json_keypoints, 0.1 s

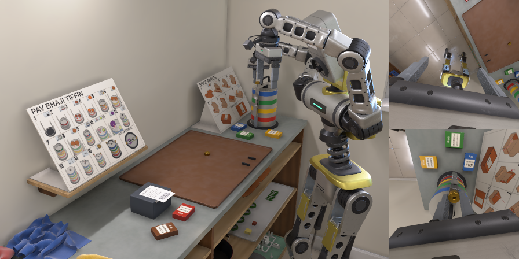R 99 -636 273, 0 0 -100, 86 -52 0, 24. L 389 109 507, 0 0 -100, 0 -100 0, 110. Base. Camera 1001 1452 928, -24 -89 -38, -97 26 0
{"right": {"points": [99.4, -635.8, 392.8, 80.2, -624.7, 272.9, 117.8, -647.5, 272.8]}, "left": {"points": [389.2, 109.3, 627.3, 389.3, 44.3, 507.3, 389.2, 174.3, 507.2]}, "base": [0.0, 0.0, 0.000]}

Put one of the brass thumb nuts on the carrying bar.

{"right": {"points": [99.2, -635.9, 388.3, 90.1, -630.9, 268.3, 107.6, -641.5, 268.3]}, "left": {"points": [389.0, 109.4, 627.3, 389.2, 44.3, 507.4, 389.1, 174.3, 507.3]}}
